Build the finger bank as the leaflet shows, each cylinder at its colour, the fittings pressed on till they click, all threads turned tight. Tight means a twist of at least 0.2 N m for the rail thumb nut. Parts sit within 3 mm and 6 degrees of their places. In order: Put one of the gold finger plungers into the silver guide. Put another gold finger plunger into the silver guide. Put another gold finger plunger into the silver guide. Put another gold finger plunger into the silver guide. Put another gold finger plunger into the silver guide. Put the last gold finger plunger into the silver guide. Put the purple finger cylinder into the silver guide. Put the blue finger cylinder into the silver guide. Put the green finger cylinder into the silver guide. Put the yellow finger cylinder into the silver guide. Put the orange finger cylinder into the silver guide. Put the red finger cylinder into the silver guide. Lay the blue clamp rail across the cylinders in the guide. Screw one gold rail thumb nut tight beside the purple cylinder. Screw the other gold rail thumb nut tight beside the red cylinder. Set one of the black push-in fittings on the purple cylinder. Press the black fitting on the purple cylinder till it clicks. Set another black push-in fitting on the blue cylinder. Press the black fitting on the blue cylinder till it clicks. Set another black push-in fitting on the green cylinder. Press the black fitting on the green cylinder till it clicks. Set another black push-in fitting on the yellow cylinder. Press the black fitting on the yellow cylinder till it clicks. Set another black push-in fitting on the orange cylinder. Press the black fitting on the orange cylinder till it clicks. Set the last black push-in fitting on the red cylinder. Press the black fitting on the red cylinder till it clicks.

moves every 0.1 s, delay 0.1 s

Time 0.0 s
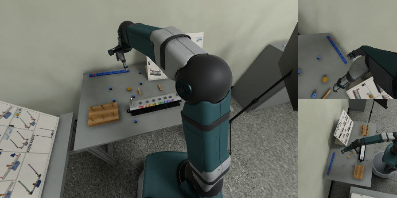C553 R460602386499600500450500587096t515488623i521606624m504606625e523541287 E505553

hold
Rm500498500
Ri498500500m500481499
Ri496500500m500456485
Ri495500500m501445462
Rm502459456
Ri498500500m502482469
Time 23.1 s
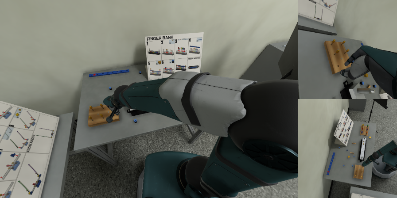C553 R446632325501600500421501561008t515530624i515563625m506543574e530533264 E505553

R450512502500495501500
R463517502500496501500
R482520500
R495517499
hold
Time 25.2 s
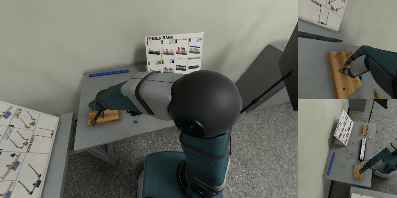C553 R431639325500600500417500556000t515536624i516557626m507544568e519537270 E505553

R522471501500503500500m500500497
R536474503500505500500
R547480506500508500500m500500497
R553484509500510500500
R554487511500510499500
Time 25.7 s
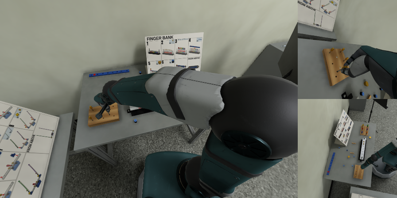C553 R448626327499600500423499564000t515536624i516557625m507544564e535532260 E505553

R554489513499511499500m500501498
R554490516499512499500
R555491518500513499500
R555492520500514499500
R555493523500515499500
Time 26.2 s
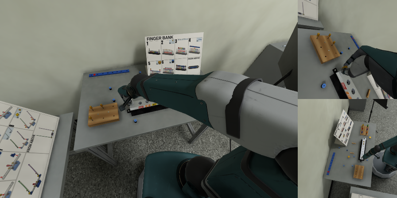C553 R475621333499600500439500579000t515536624i516557625m507545562e547532249 E505553

R554494525500516499500
R554496527500516499500
R553497529500516499500
R551500530500515499500
R547505528500514499500
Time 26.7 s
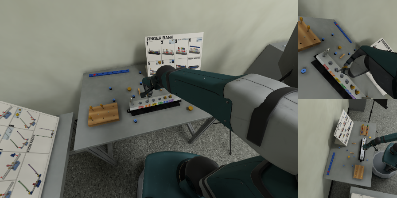C553 R501618346499600499464500593000t515536624i516557625m507545562e546532245 E505553

R534510521501510499500
R521514513501505499500
R511513506
R505510502
hold
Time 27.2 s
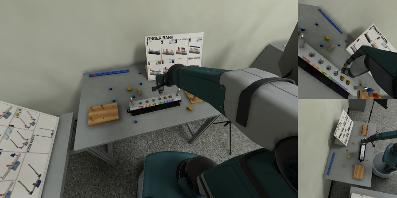C553 R513624353500600500475500597000t515536624i516557625m507545562e544532250 E505553

hold
R501500501
hold
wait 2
R500501499
R500503499
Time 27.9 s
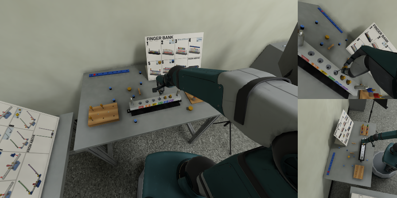C553 R513624354500600500475500597000t515536624i516557625m507545562e544532250 E505553

R501505500
R501506500
R500506500
R500505500
R500505500
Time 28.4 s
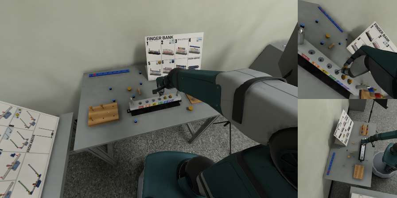C553 R513627353500600500475500597000t515536624i516557625m507545562e543532252 E505553

R500504500
R500503499
R500503500
R500502500t502513496i502488496
R500502500
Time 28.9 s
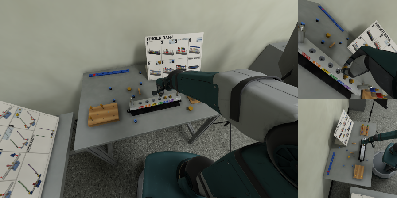C553 R513629353500600500475500597000t515536624i516557625m507545562e543532253 E505553

R500503500
R500504500
R500505500
R500505500
R500506500
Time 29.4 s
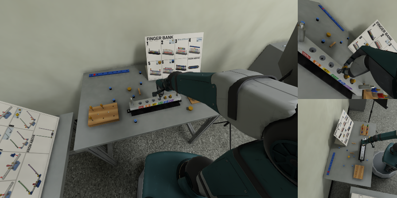C553 R513631353500600500475500597000t515536624i516557626m507545562e543532254 E505553

R501506500
R501505499
R500505499
R500506500
R500506500
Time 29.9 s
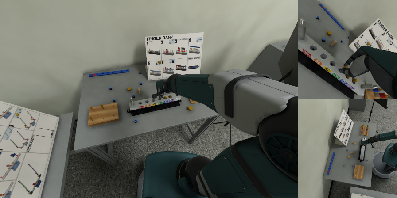C553 R513634353500600500475500597000t515536624i516557626m507545562e542532256 E505553

R500505500
R500505500
R500505500
R500505500
R500504499
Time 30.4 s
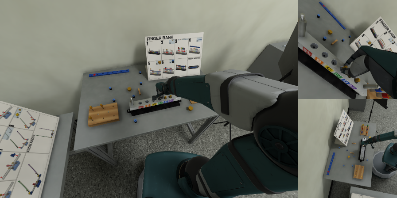C553 R513637353500600500475500597000t515536624i516557626m507545562e542532258 E505553

hold
hold
Rt502509497i502490497
Rt501503499i501497499
Rt500499500i500501500
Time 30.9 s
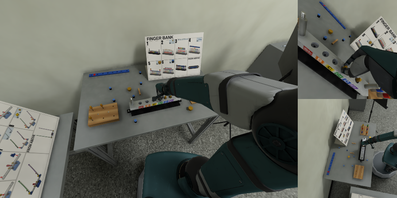C553 R513638353500600500475500597000t515536624i516557626m507545562e542532258 E505553

Rt499497500i499503500
Rt500495500i499505500
Rt500495500i499506500m500499505
Rt500497500i499506500m500499504
Rm500499507
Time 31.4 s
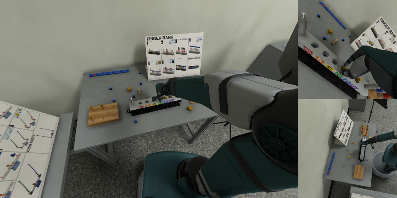C553 R513638353500600500475500597008t515530625i515563626m507544565e542532258 E505553

Rt500501500m500500504
R500494501
R498487501m499500502
R487484505500497500500i500498500m499500502
R474485510500494500500m500500502
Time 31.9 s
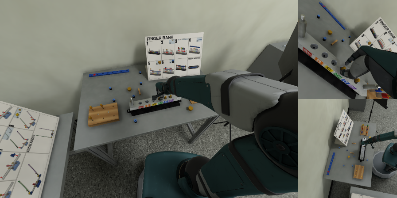C553 R512634353500600500474500597009t515530625i515566626m506543570e542532257 E505553

R461491513500492500500m500500502
R453495513500490500500m500500502
R449498511500489500500m500500502
R447499508500489500500m500500502
R446500504500490501500
